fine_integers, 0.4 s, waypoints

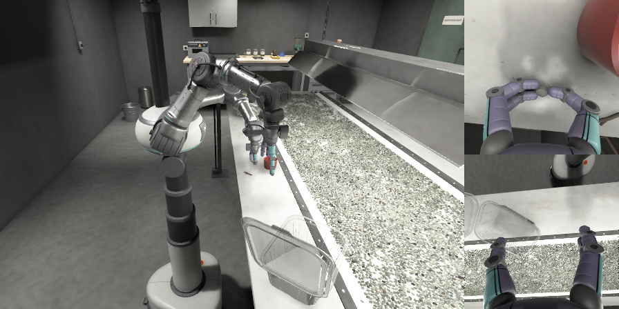R 303 -339 1165, 0 0 -100, 0 100 0, 83, tips 0 -50 96, 8 49 97, -8 49 97. L 337 112 906, 0 0 -100, 9 -100 0, 10, tips 0 13 84, 8 -8 85, -8 -9 85. Camera 172 -917 1492, 6 88 -46, 100 -6 1
30309,-33854,116515,11,31414,2,8320,0,-4983,9610,760,4899,9687,-760,4899,9687,33679,11222,90613,-31379,-1433,-41,966,0,1262,8410,760,-813,8489,-760,-856,8489

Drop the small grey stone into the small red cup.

30343,-33859,116504,5,31416,2,8320,0,-4982,9610,760,4898,9687,-760,4898,9687,33644,11234,90434,-31386,-1408,-35,0,0,628,8076,760,-446,8258,-760,-495,8258
